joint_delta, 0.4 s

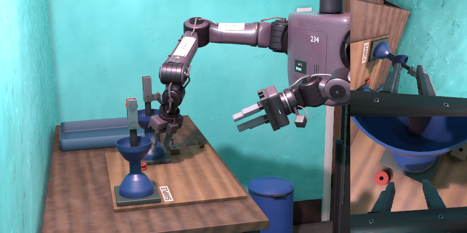R joints 96 39 -115 91 -84 -15 39, 520 -306 92, 10 -39 -91, -97 -25 0, 48. L joints 45 89 -61 144 -9 -29 18, 482 157 277, 83 -42 -38, 48 16 86, 27. Torso joints 777. Base. Camera 1233 1383 683, -40 -88 -26, -90 42 -3

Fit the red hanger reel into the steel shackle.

R512259352198527705582500 L499500499501502499498500 T501 B500500500
